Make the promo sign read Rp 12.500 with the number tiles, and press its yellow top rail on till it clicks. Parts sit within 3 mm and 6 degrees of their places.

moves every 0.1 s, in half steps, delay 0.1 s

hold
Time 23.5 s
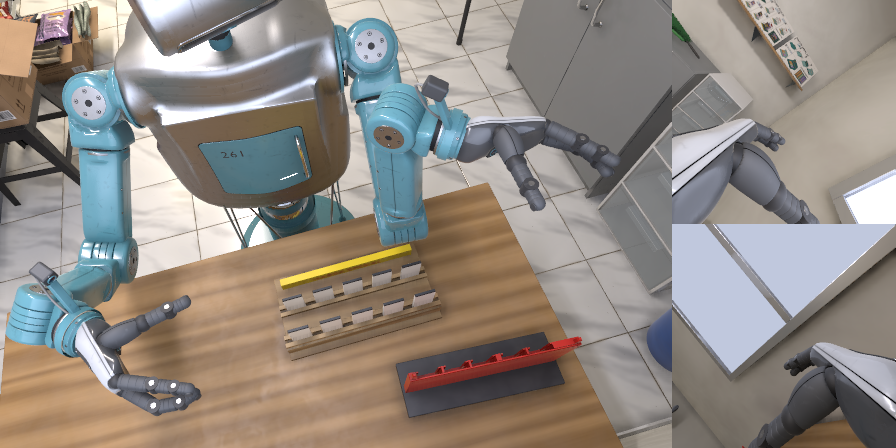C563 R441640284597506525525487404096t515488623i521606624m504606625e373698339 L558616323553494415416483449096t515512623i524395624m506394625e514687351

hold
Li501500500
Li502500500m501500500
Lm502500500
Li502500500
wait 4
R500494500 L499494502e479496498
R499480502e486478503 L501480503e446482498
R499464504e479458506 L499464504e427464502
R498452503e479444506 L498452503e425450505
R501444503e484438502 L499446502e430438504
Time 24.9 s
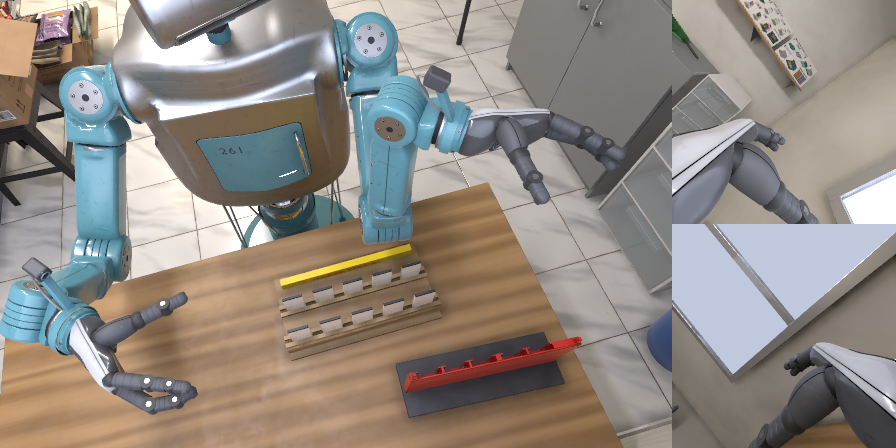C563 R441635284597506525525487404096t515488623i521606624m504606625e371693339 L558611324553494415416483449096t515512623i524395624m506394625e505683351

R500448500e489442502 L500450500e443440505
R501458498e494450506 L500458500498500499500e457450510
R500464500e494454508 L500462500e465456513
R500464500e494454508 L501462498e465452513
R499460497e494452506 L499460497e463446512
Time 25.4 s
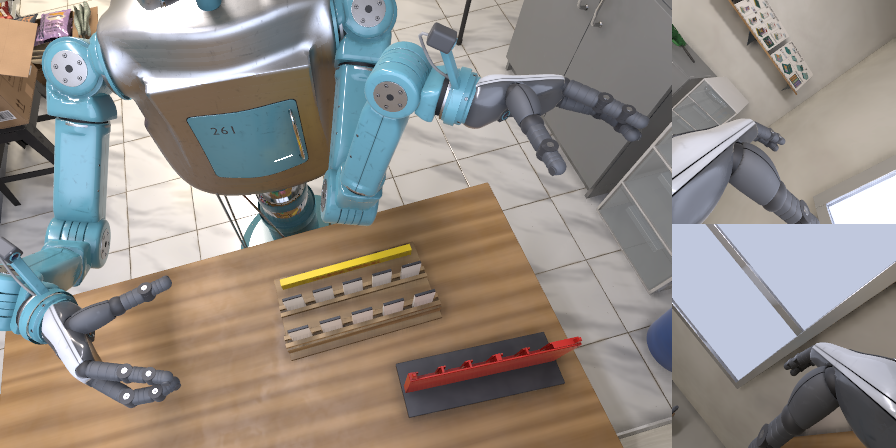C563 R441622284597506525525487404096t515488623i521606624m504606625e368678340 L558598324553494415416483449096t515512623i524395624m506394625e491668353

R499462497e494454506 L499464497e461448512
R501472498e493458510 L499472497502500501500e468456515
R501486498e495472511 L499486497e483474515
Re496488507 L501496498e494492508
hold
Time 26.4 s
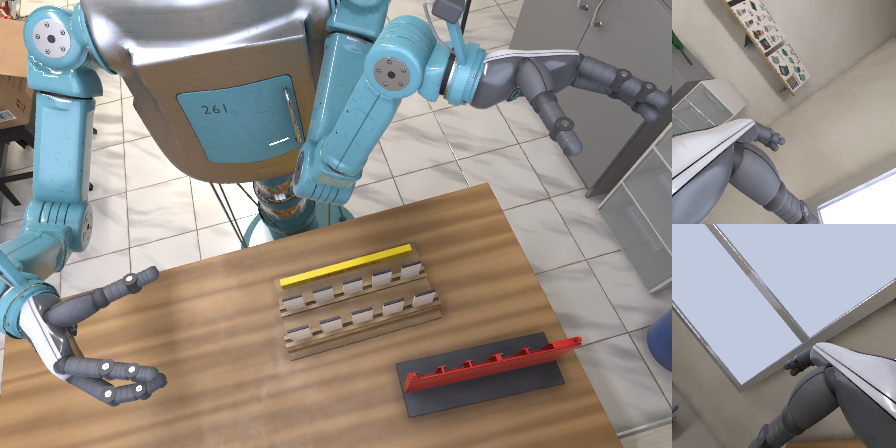C563 R441614284597506525525487404096t515488623i521606624m504606625e366667342 L558590323553495415416483449096t515512623i524395624m506394625e482656356

B484515480
B476523470
B469530461
B464535454
B460539449
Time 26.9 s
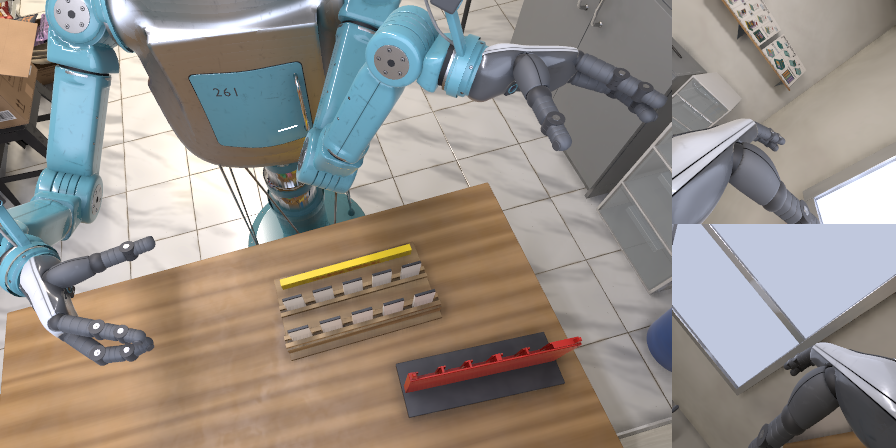C563 R437614295599506516517487402096t515488623i521606624m504606625e367667361 L556590324545494411412483457096t515512623i524395624m506394625e484656364

B457543444
B455546441
B454546440
B455545442
B457543444
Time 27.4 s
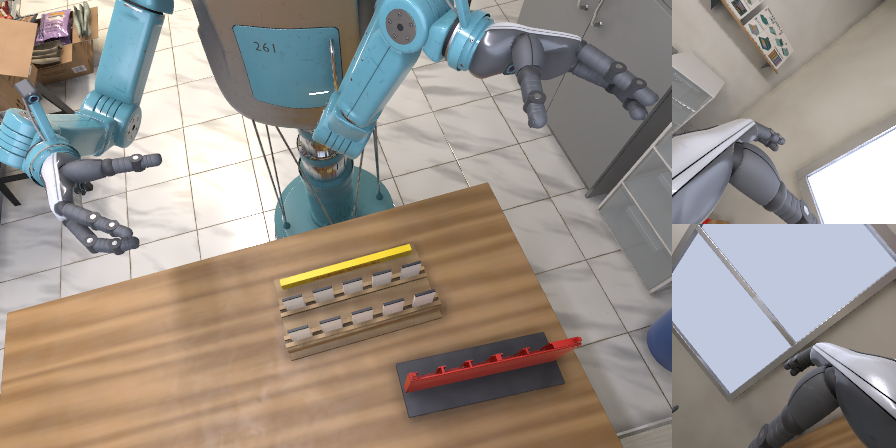C563 R430614326600506494495487401096t515488623i521606624m504606625e377667405 L554590328524494403404483477096t515512623i524395624m506394625e492656383

B461539448
B465535454
B470529462
B476522470
B484515479
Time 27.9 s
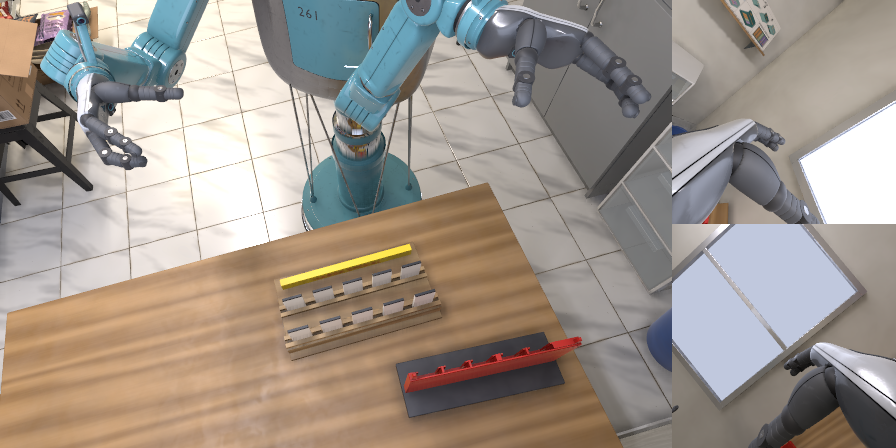C563 R431614353597506475476486404096t515488623i521606624m504606625e393667440 L552590332505494400402483496096t515512623i524395624m506394625e501656397

B492508489
hold
hold
hold
hold
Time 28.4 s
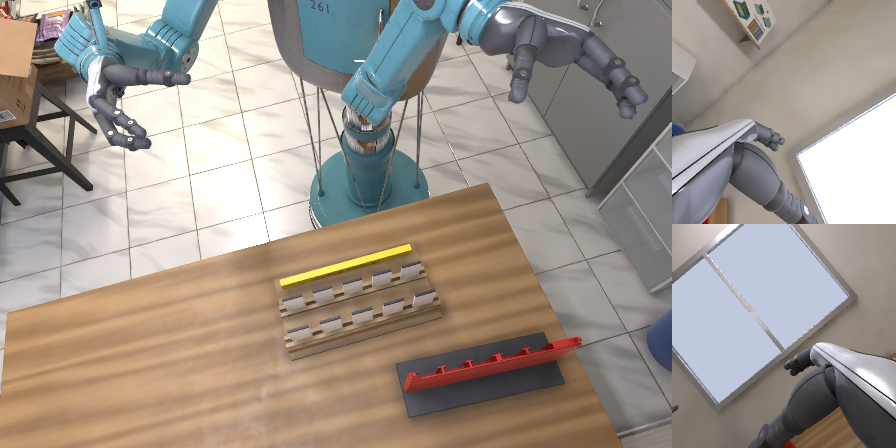C563 R431614358596506471472487405096t515488623i521606624m504606625e397667447 L551590332501495400402483500096t515512623i524395624m506394625e504656400

hold
hold
hold
L490518498502506496500t500495501i500508501m500506500e514522503
L480540493506512492500t500489501i500514501m500511500e532546506
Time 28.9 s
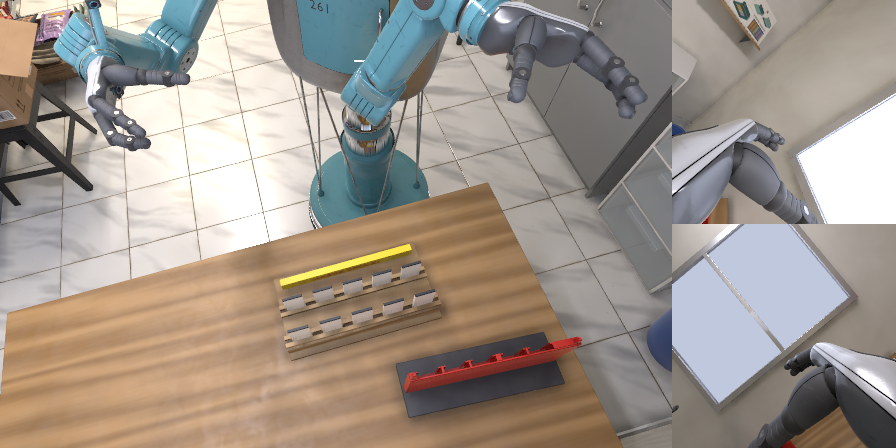C563 R431614358596506471472487405096t515488623i521606624m504606625e397667447 L551591332501495400401483500096t515512623i524395624m506394625e504656400

L469564486511520488500t500489501i500514501m500512500e558570509
L461580484513526487500t500487500i500511500m500512500e580582512
L455592484515528485500t500488500i500511500m500512500e595584517
L453594484517530483500t500488500i500511500m500512500e603574519
L453594482517532483500t500487500i500511500m500512500e611562519
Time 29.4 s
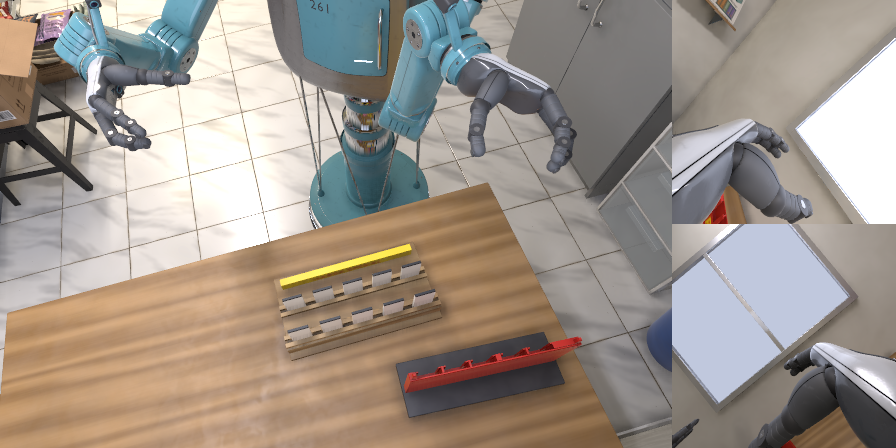C563 R431614358596506471472487405096t515488623i521606624m504606625e397667447 L540611329481506402402494519066t515494624i524415626m506412625e520674403

L453594482517532483500t500488500i500512500m500512500e615548518
L451596482517530483500t500490500i500512500m500512500e617534516
L451596480517530483500t500491500i500513500m500512500e611520513
L453596480517530483500t500491500i500506500m500512500e583514518
L453594480517532483500t500490500i500506500m500505500e555512523
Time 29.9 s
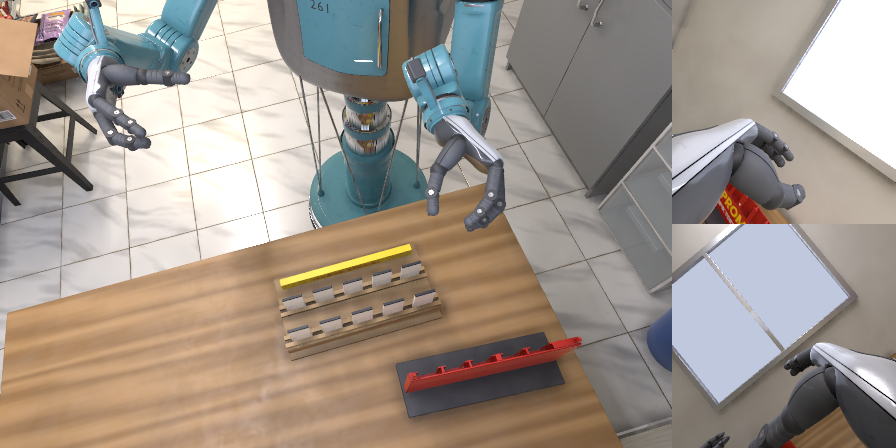C563 R431614358596506471472487405096t515488623i521606624m504606625e397667447 L527637324458526413411504545032t515479624i524433626m506430625e550686408

L451594480517532483500t500495500m500505500e527514527
L451592480517530483500t501492498i499508498m500505498e519510523
L451592480515530483500t500499500i500501500m500502500e521504513
L451592480515530483500t500495499i500503499m500502499e524498503
L449592480515530483500t501486496i499506498m500506498e520494493
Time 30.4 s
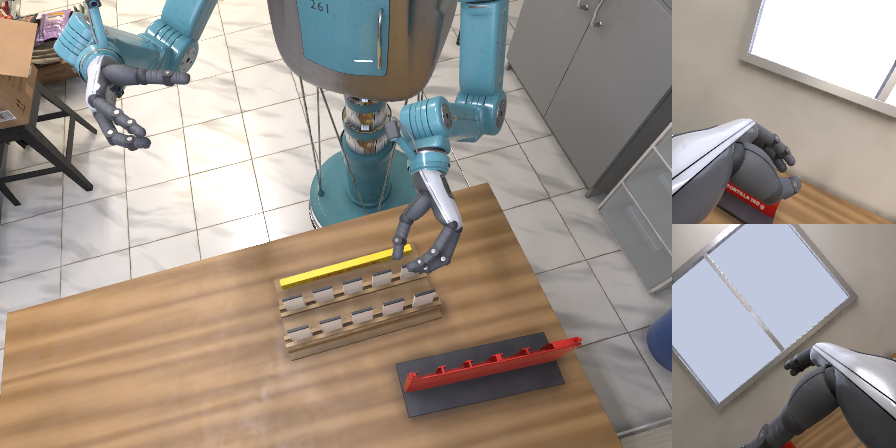C563 R431614358596506471472487405096t515488623i521606624m504606625e397667447 L513663319442545433428509569016t516469624i524439625m506438625e559689413

L447588477515530483500t499500500i500499500m501500500e513490483
L441580475517530483500e501486472
L437570473517530483500i501494502m500496502e492480462
L437556475515530483500e488474453
L441542475515530485500i500499500
